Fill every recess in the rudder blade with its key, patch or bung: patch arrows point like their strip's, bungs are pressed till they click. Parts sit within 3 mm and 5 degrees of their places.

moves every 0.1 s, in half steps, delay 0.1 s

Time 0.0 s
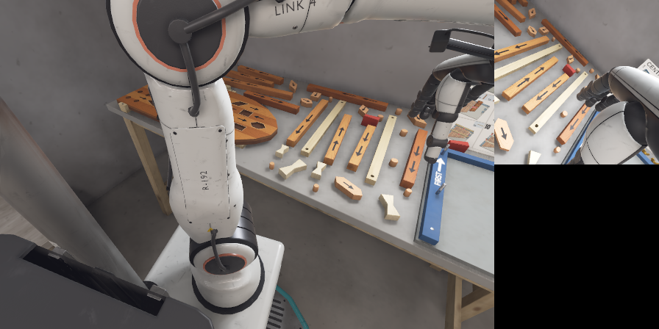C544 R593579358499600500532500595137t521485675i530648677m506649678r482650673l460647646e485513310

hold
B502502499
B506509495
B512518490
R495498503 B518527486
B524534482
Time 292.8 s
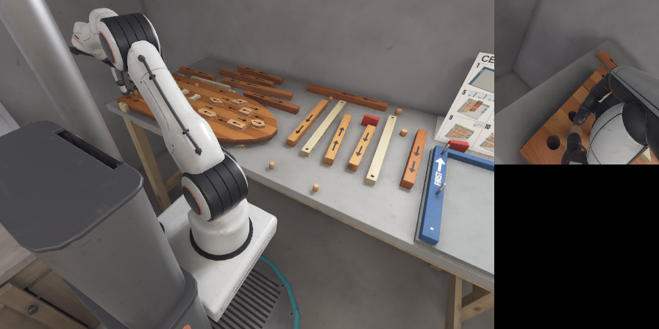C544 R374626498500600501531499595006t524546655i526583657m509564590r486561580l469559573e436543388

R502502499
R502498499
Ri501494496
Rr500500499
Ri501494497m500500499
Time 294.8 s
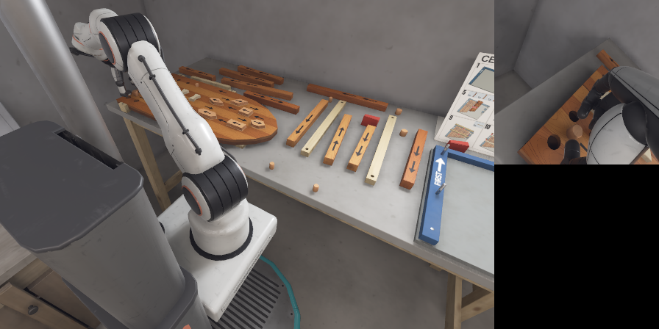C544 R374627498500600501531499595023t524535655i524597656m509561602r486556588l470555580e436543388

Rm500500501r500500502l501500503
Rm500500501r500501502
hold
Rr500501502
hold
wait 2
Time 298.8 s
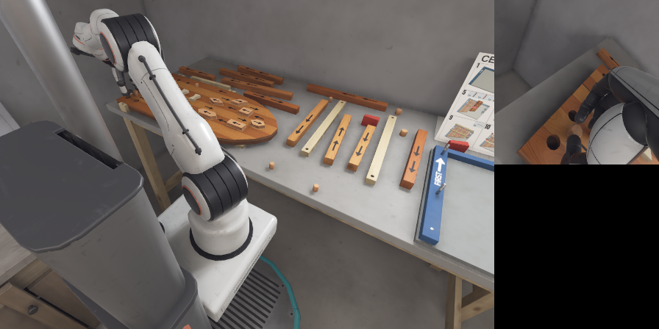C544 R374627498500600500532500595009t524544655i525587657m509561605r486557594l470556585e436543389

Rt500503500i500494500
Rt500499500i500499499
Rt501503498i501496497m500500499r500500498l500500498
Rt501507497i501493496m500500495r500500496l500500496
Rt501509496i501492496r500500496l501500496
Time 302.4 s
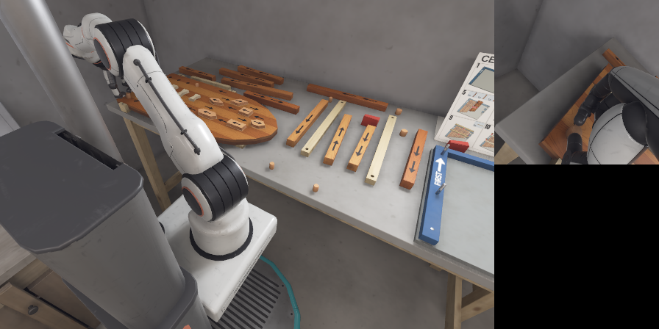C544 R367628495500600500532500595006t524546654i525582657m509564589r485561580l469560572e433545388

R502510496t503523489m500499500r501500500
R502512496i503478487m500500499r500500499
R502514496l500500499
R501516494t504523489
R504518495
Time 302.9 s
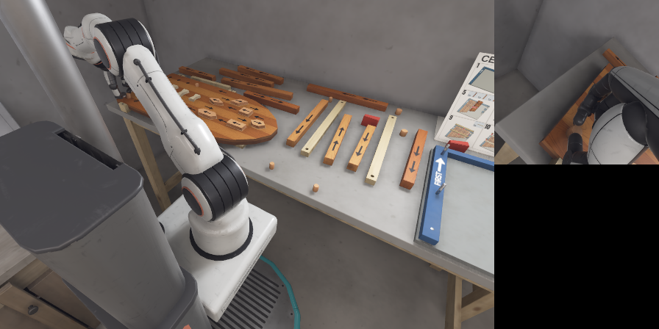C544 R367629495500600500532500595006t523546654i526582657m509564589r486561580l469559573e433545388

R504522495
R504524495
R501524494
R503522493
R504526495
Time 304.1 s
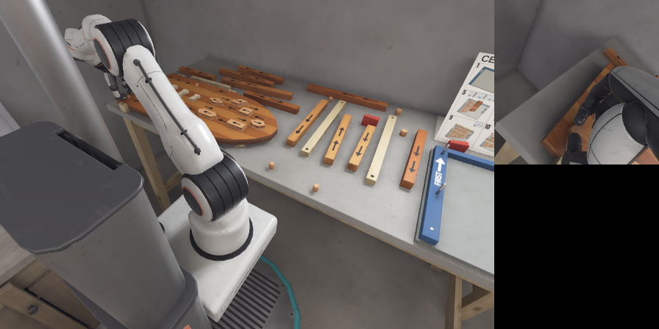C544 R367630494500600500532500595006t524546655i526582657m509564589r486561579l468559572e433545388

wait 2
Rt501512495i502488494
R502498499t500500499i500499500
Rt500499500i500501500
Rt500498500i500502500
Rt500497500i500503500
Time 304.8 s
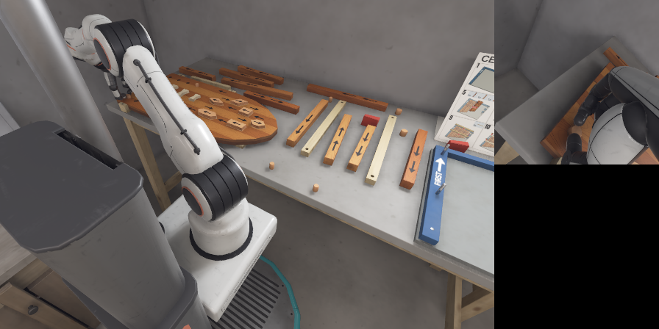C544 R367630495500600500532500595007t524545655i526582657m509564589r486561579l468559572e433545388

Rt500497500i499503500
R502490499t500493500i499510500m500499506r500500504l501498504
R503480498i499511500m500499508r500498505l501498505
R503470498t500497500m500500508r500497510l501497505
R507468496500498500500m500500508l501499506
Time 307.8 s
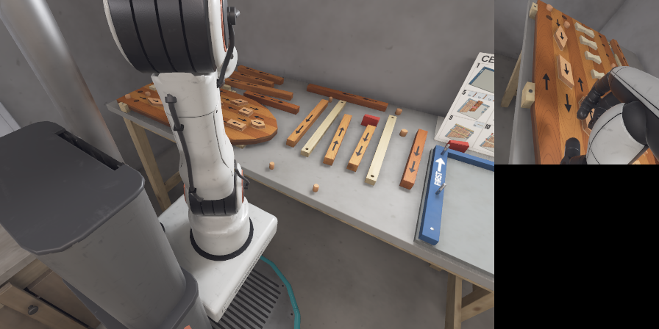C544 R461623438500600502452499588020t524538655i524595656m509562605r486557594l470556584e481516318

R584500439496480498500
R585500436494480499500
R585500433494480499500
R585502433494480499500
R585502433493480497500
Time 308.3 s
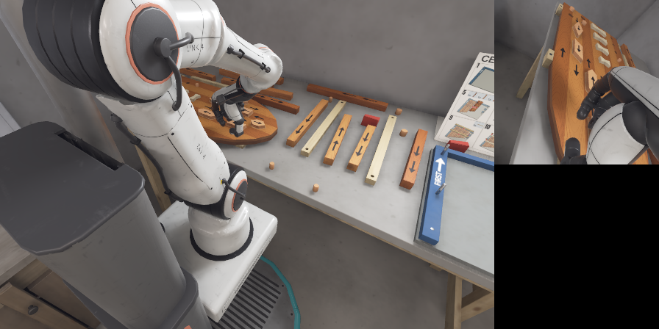C544 R483623420500600503436497577020t524538655i524595656m509562605r486557594l470556584e468519311

R587502432492480498500
R589500431492478498500
R587502432492480498500
R586506430492480498500
R579514435492482498500
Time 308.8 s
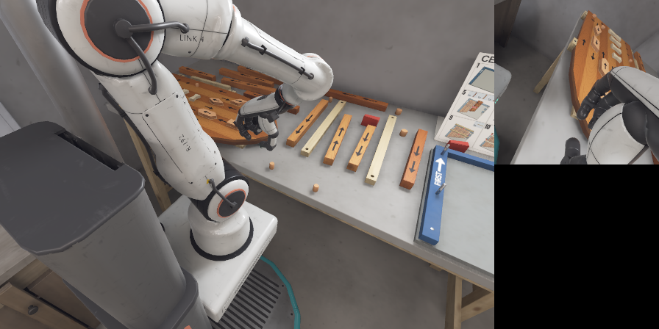C544 R504623403500600504424497565020t524538655i524595656m509562605r486557594l470556584e461517323

R567526445492484498500
R547528462492488498500
R526520481492494498500
R509510492
hold
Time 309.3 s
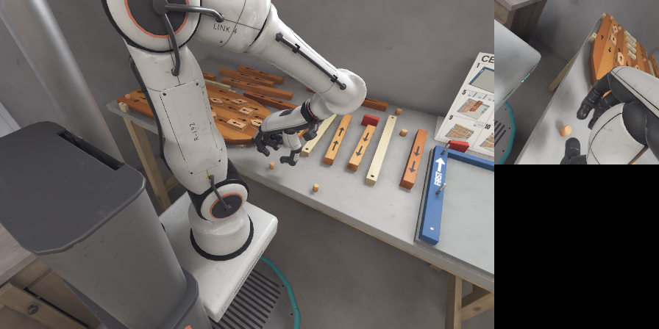C544 R519629391500600502417499556020t524538655i524595656m509562605r486557594l470556584e470514333

hold
hold
R496508500t500505500i500495500
R488518503
R488524503i500495500
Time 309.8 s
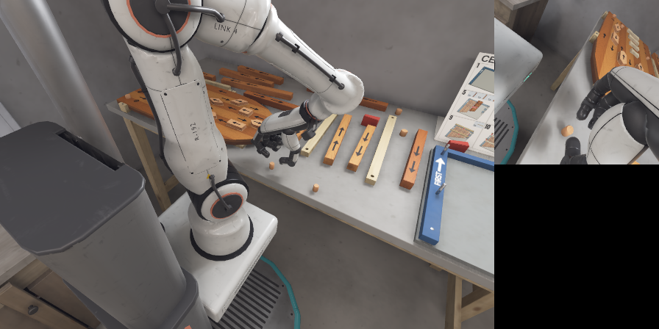C544 R518631391501600500417500555016t524540655i524593656m509562605r486557594l470556584e471514333

R492524503t500502500i500495500
R497520499i501495500
R500514500t500502500i501495500
R500506500t500503500i501495500
Rt500504500i500495500
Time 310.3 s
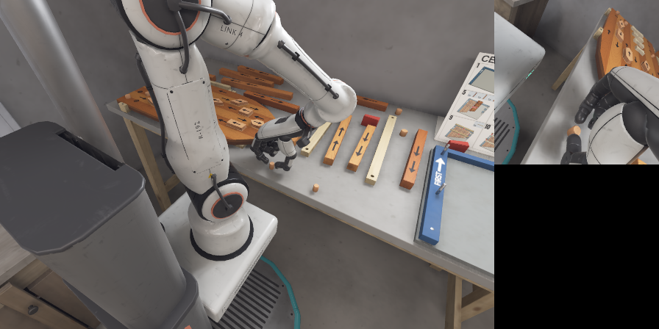C544 R517636391500600500417500555008t524544655i526586657m509562605r486557594l470556584e473514335

Rt500504500i500495500
Rt500504500i500495500
Rt500504500i501495500
Rt500499500i500499500
Rt501502498i501497498m500500499r500500499l500500499
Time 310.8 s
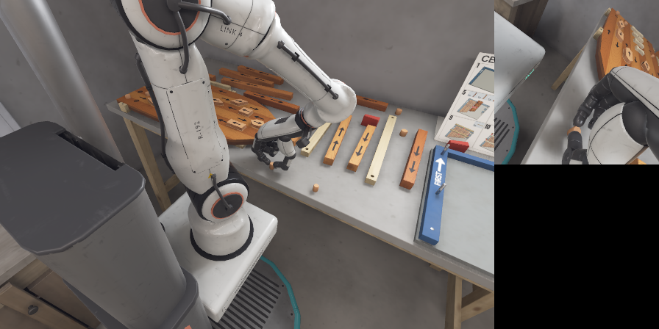C544 R517636391500600500417500555001t524549655i526580657m509562605r486557594l470556584e473514335

Rt500503497m500500496r500501496l500500497
Rt500505498i500496498r500500496l501500496
Ri500495498m500500495r500500496l501501496
R500502500t501506498m500500495r500500496l501501496
Rt501505498i501496498r500500496
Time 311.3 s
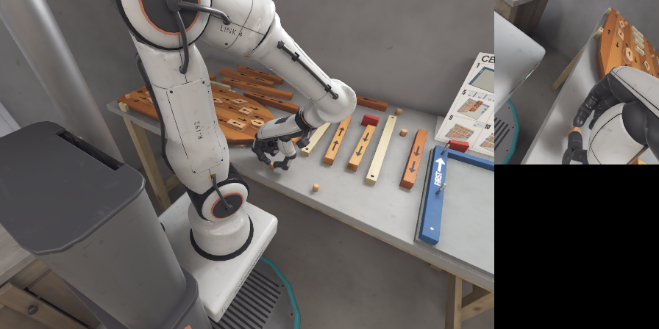C544 R517636391501600500417500555001t524549655i526579657m509562600r486557589l470556580e473514335

Rm500500496r500501496l500501497
Rt501506498i501495498m500500496r500501496l500501497
Rt501507497i501494497m500500496r500501496l500501497
Rt501508497i501493497m500500496r500501496l500501497
R500498500t501510496i501492496m500501497
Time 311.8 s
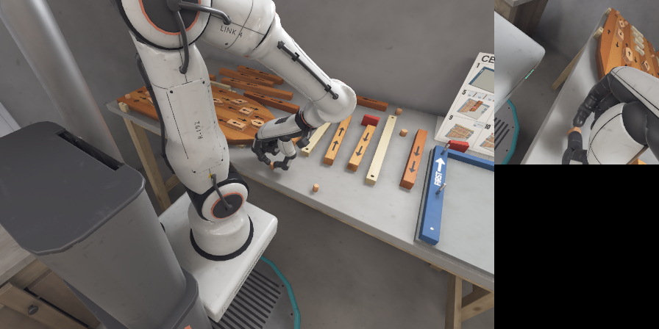C544 R517636391501600500417500555001t524549655i526579657m509562593r486558583l469558575e473514335

R500488500i501491496m500501497r499502498l500501498
R498470501t501509496i501492496m500502498
R497448502t501506498i501495498r499502499
R490438514t501505498
R477442531498502501500t501506498i501494497
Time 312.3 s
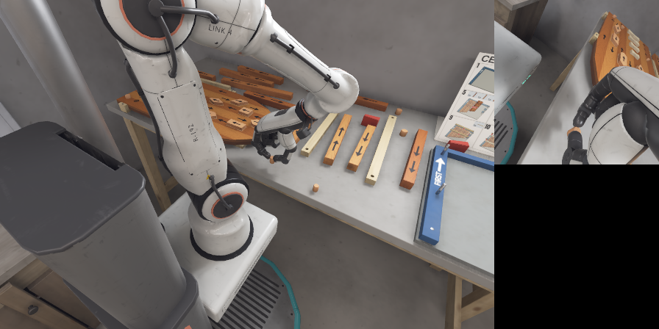C544 R516628392501600500417501555002t524549655i526580657m509564589r486560580l469559572e469514332

R463460553498506501500t501507497i501493496r500501499
R450482570501508502500t501508497i501492496
R440494581501508502500t501509496
R438498585503510501500t501510496i502491495
R438498585504510502500
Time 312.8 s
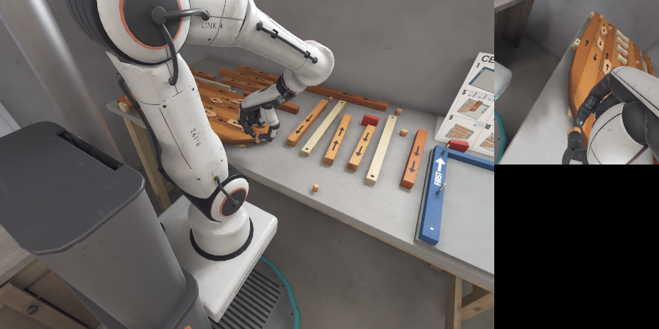C544 R505621407501600498420502559002t524549655i526579657m509564589r486561579l469559572e467515326

R438498585507510503500
R438498588507510503500
R437498586507510503500
R437498586506510501500
R438498585506510501500
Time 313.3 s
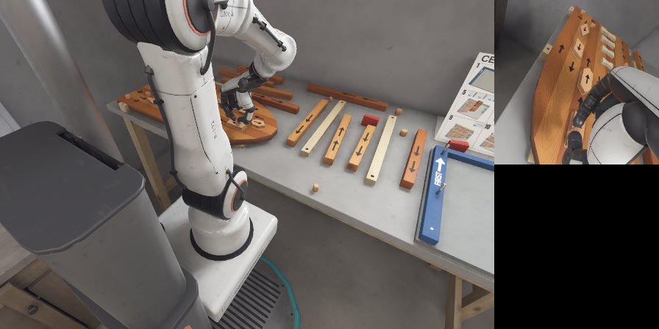C544 R487621434501600497426503567002t524549655i526579657m509564589r486561579l469559572e476514330

R438498585507510503500
R438498585507510503500
R438498585506510501500
R440498584506508501500
R439498587507508503500
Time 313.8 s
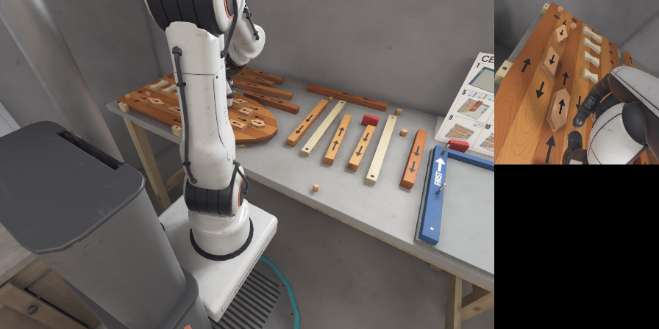C544 R470621457501600497432503573002t524549655i526579657m509564589r486561579l469559572e481513343

R438498588507510503500
R437498586506510501500
R438498585506510501500
R439498587504510502500
R439498587504510502500
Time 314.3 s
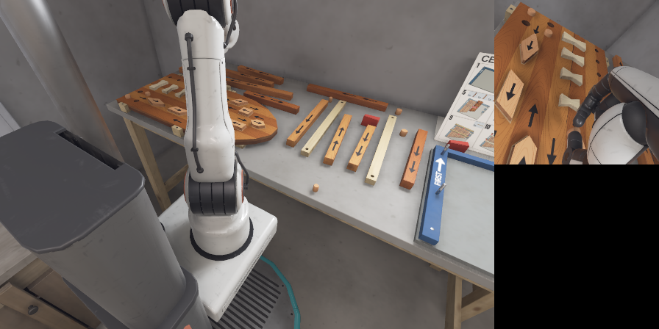C544 R453621482501600498438502579002t524549655i526579657m509564589r486561579l469559572e480516362

R439498587506510501500
R438498585506510501500
R438498585506508501500
R437498586504508502500
R438498585504510502500
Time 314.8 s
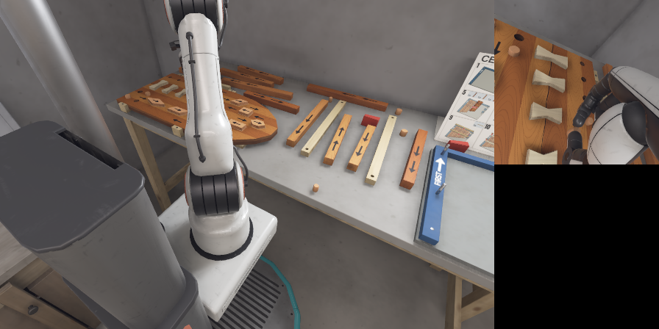C544 R436621506501600498445502584002t524549655i526579657m509564589r486561579l469559572e474524382

R439500587506510501500
R439500587504510500500
R438500585503510501500
R444506576504508502500
R456516561506506501500
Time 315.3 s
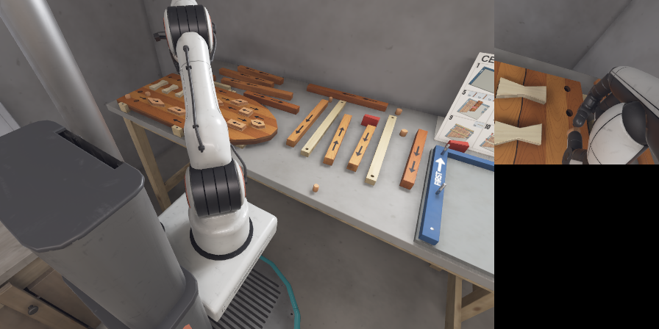C544 R419621529501600497453503588002t524549655i526579657m509564589r486561579l469559572e465541402

R472520542506504501500
R487516520
R497508507
R500502500503502501500t502509496i501492496
Rt502506497i501495497
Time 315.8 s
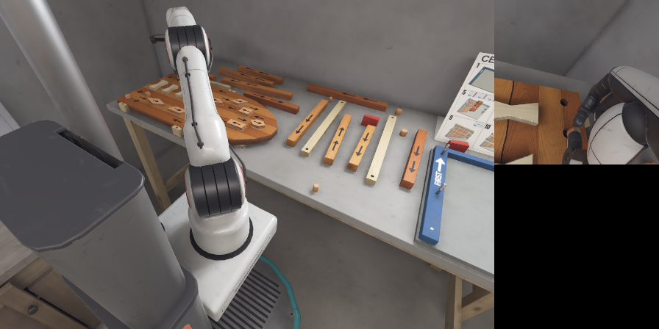C544 R414625537500600499455501589002t524549655i526579657m509564589r486561579l469559572e461553410

Rt502505498i501496498
Rl501500501
Rm500500501r500500501
Rt500505498
R501496494
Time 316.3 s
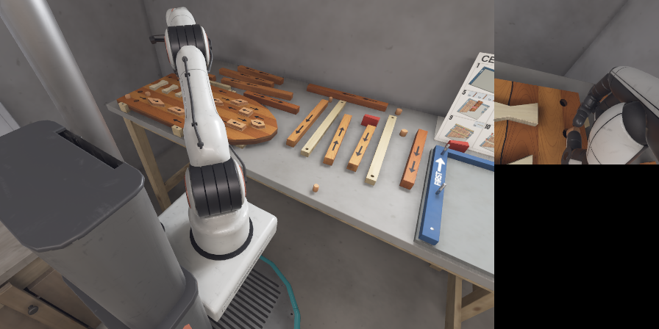C544 R414625537500600500456501590002t525549655i526579657m509564590r486561580l469559573e461553410

hold
hold
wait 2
R500500500
R497504502
R497506502
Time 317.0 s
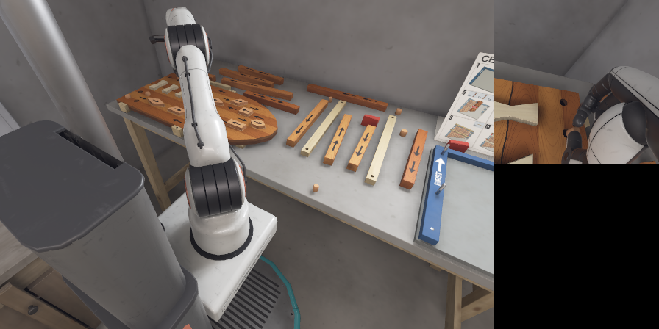C544 R414625537500600500456500590002t525549655i526579657m509564590r486561581l469559573e461552410

R497506499
R499504498
R501504497
R501504497
R501502497
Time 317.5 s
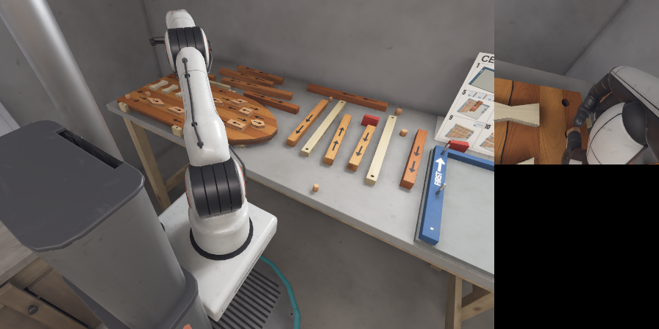C544 R413627538500600500456501590002t525549655i526579657m509564590r486561581l469559573e461554411

R501504497
R501506497
Rt501506497i500495497
Rt501507497i500494497r500500499
Rt501508497i501493497m500500499
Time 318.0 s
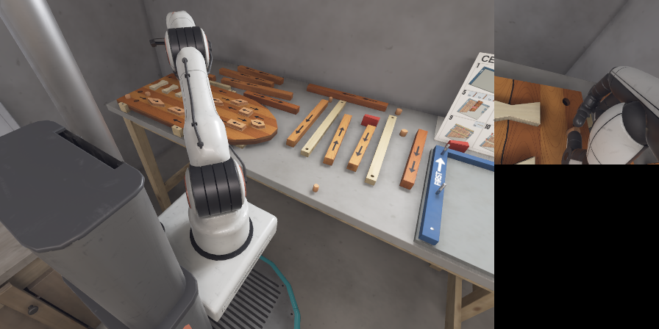C544 R413628538500600500456500590002t525549655i526579657m509564590r486561581l469559573e461554411

Rt501509496
Rt502512495i502490495
R501504497t502518491i503484491m500499501r499500500
R500506496t503523488i504480488
R500508496
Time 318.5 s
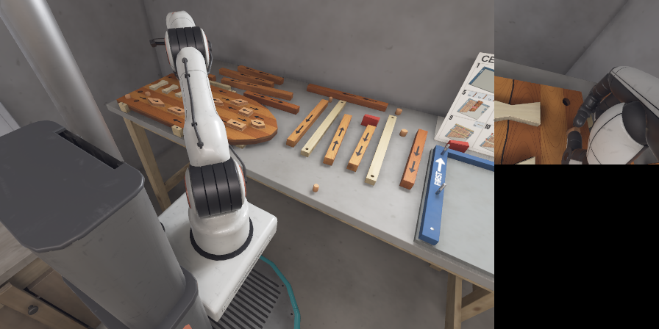C544 R413628538500600500456500590002t525549655i526579657m509564589r486561580l469559573e461554411

R500512496t503524488i504479488m500501499r500501499
R500514496i504479487
R498516494l500500499
R498518494
R500520493
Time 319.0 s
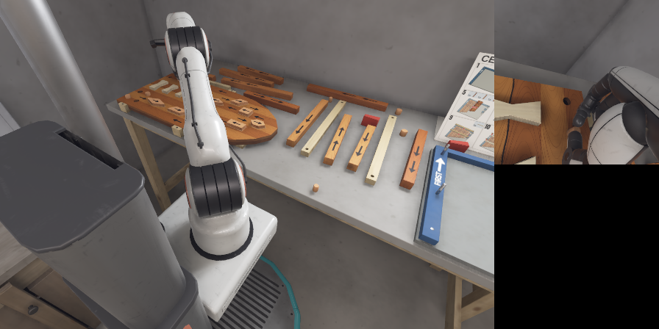C544 R413629538500600500456500590002t524549655i526579657m509564589r486561580l469559573e461554411

R501524494
R501526494
R500528493
R500532493
hold
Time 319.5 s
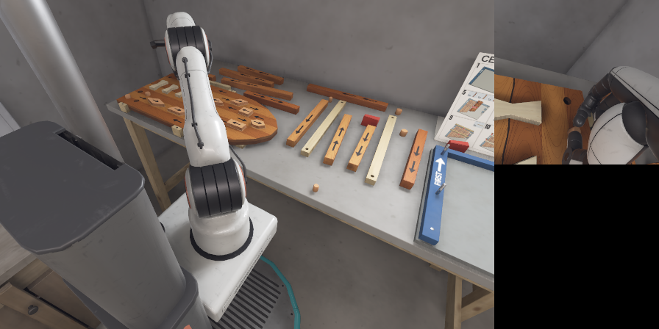C544 R413629538500600501456499590002t524549655i526579656m509564589r486561580l468559572e461554411

hold
R501518494
R500512496
R501504497
R501498497
R501498497
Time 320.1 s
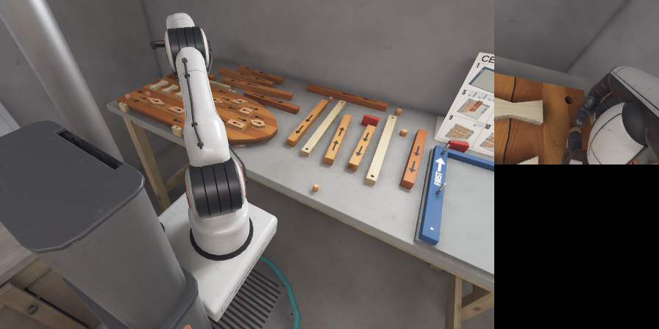C544 R413630538500600500456500590002t524549655i526579657m509564589r486561580l468559572e460554411

hold
hold
R501498497t501513494i502487494
R501496497t500501499i500499499
Rt500499500i500501500
Rt500498500i500502500
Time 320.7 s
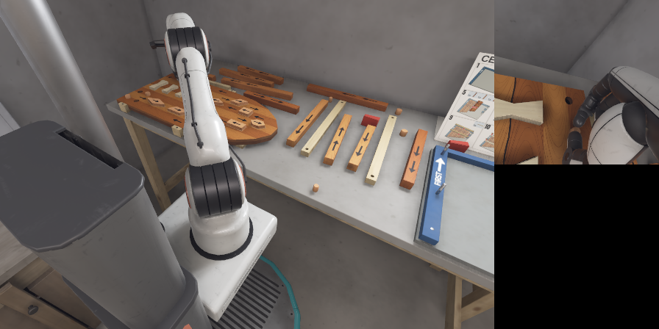C544 R413630538501600500455501590002t524549655i526579657m509564589r486561580l468559572e460554411

Rt500497500i500503500
R501496497t500497500i500503500
R501490497t500495500i499507500m500498507r500500504l500499502
R501478497t500498500m500499508r500497508l501497508
R501456497m500500508r500498505l501498505
R501440497m499500508r500497507l501498508
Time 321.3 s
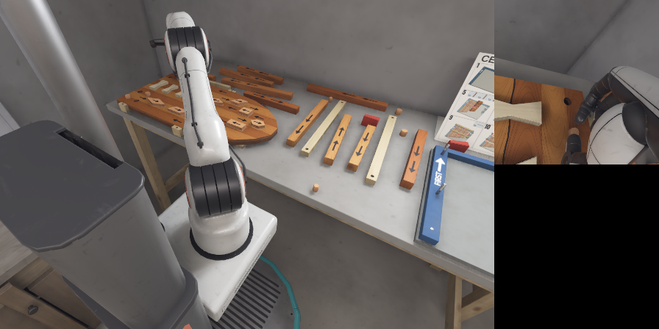C544 R413628538500600500456500590010t524544655i525587657m509563595r486560584l468558575e460554411

R501440497t500501499m499499507r500498507l501499506
R501452497m500500503
R501472497m500500503r500500503l501500502
R501488497
hold
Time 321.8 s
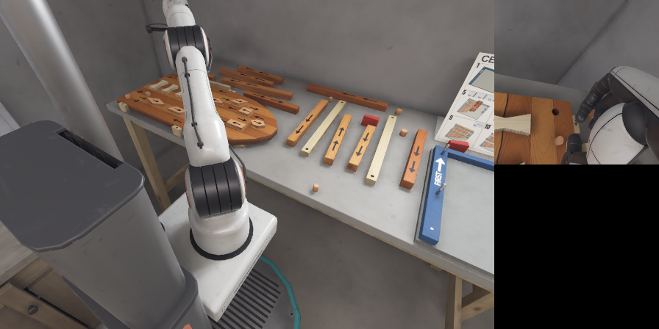C544 R413616538500600500456500590010t524545654i525589657m509562603r486557593l469556584e461553410

Rm500500501
hold
hold
B503503500
B511512500
B520523500
